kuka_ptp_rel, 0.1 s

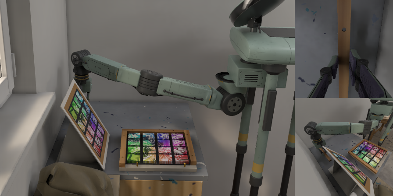R joints -16 106 96 54 74 94 -128, 874 -135 69, 0 0 -100, 100 0 0, 21. Torso joints 545. Base. Camera 615 1656 847, -2 -93 -37, -100 1 3

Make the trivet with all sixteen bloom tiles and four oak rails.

PTP_REL {A1 -2.54, A2 0.74, A3 -1.01, A4 5.21, A5 -0.70, A6 -0.36, A7 -1.33}
GRIP(0.4)
